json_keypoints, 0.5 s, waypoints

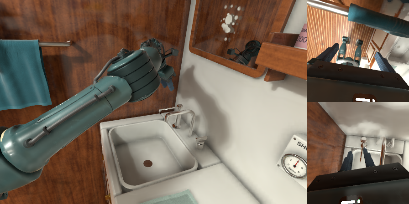R 413 -749 1087, 19 -53 -83, -94 -34 0, 32. L 415 -36 1258, 0 0 -100, 0 -100 0, 110. Camera -198 -414 1374, 81 -36 -47, -37 -93 7
{"right": {"points": [390.0, -685.1, 1186.6, 437.1, -740.0, 1087.4, 388.4, -757.5, 1087.4]}, "left": {"points": [415.0, -36.0, 1377.9, 415.1, -101.1, 1257.9, 414.9, 28.9, 1257.8]}}

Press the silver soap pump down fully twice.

{"right": {"points": [389.7, -636.5, 1209.8, 468.3, -679.6, 1110.3, 356.5, -719.6, 1110.2]}, "left": {"points": [415.1, -36.1, 1377.5, 415.2, -101.2, 1257.6, 415.1, 28.8, 1257.5]}}
